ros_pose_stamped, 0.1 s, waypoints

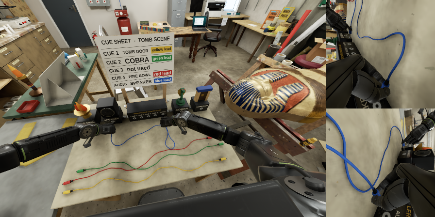R 529 -85 42, 54 -4 -84, -2 100 -6, 3, tips 13 28 104, 13 49 106, 6 38 53, -9 36 47, -18 35 43. L 529 267 44, 54 17 -83, -3 98 19, 4, tips 13 -27 104, 13 -49 106, 6 -38 53, -9 -36 47, -18 -35 43. Base. Camera 131 -11 682, 64 -10 -76, -15 -99 0
right_pose: {position: {x: 0.5288, y: -0.0849, z: 0.0420}, orientation: {x: -0.020, y: 0.958, z: -0.025, w: 0.284}}
right_gripper: {position: 0.0032}
right_thumb: {thumb_x: 0.0127, thumb_y: 0.0277, thumb_z: 0.1045}
right_index: {index_x: 0.0132, index_y: 0.0490, index_z: 0.1057}
right_middle: {middle_x: 0.0057, middle_y: 0.0380, middle_z: 0.0531}
right_ring: {ring_x: -0.0089, ring_y: 0.0357, ring_z: 0.0470}
right_little: {little_x: -0.0183, little_y: 0.0347, little_z: 0.0431}
left_pose: {position: {x: 0.5295, y: 0.2671, z: 0.0437}, orientation: {x: 0.014, y: 0.956, z: 0.095, w: 0.279}}
left_gripper: {position: 0.0041}
left_thumb: {thumb_x: 0.0131, thumb_y: -0.0267, thumb_z: 0.1042}
left_index: {index_x: 0.0132, index_y: -0.0485, index_z: 0.1062}
left_middle: {middle_x: 0.0055, middle_y: -0.0381, middle_z: 0.0530}
left_ring: {ring_x: -0.0086, ring_y: -0.0359, ring_z: 0.0472}
left_little: {little_x: -0.0183, little_y: -0.0351, little_z: 0.0428}
base: {forward: 0.0000, left: 0.0000, turn_left: 0.000}

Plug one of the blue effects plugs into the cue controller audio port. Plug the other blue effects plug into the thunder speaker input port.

right_pose: {position: {x: 0.5292, y: -0.0849, z: 0.0420}, orientation: {x: -0.021, y: 0.958, z: -0.025, w: 0.284}}
right_gripper: {position: 0.0000}
right_thumb: {thumb_x: 0.0133, thumb_y: 0.0348, thumb_z: 0.1025}
right_index: {index_x: 0.0142, index_y: 0.0418, index_z: 0.1036}
right_middle: {middle_x: 0.0057, middle_y: 0.0371, middle_z: 0.0538}
right_ring: {ring_x: -0.0086, ring_y: 0.0355, ring_z: 0.0470}
right_little: {little_x: -0.0177, little_y: 0.0339, little_z: 0.0438}
left_pose: {position: {x: 0.5291, y: 0.2669, z: 0.0439}, orientation: {x: 0.014, y: 0.956, z: 0.095, w: 0.278}}
left_gripper: {position: 0.0000}
left_thumb: {thumb_x: 0.0142, thumb_y: -0.0355, thumb_z: 0.1018}
left_index: {index_x: 0.0142, index_y: -0.0409, index_z: 0.1039}
left_middle: {middle_x: 0.0055, middle_y: -0.0372, middle_z: 0.0540}
left_ring: {ring_x: -0.0086, ring_y: -0.0359, ring_z: 0.0477}
left_little: {little_x: -0.0180, little_y: -0.0347, little_z: 0.0434}
base: {forward: 0.0003, left: -0.0003, turn_left: 0.000}
